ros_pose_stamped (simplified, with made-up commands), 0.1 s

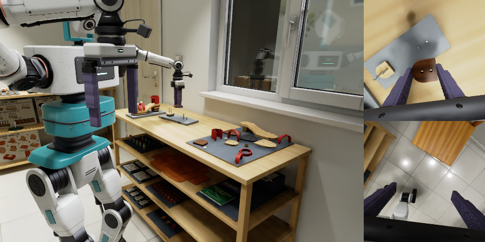R 459 -277 319, 0 0 -100, 0 -100 0, 128. L 164 691 124, 1 -1 -100, 71 -70 1, 54. Base. Camera 849 -738 472, -40 87 -28, 91 42 1
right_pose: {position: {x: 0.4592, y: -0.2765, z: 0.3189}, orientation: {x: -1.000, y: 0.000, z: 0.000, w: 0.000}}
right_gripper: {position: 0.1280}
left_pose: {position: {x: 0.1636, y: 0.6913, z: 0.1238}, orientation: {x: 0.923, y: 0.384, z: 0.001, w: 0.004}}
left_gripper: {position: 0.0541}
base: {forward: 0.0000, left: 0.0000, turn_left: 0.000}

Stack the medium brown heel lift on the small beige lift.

right_pose: {position: {x: 0.4591, y: -0.2769, z: 0.3188}, orientation: {x: -1.000, y: 0.000, z: 0.000, w: 0.000}}
left_pose: {position: {x: 0.1180, y: 0.7291, z: 0.1238}, orientation: {x: 0.881, y: 0.472, z: 0.001, w: 0.000}}
left_gripper: {position: 0.0441}
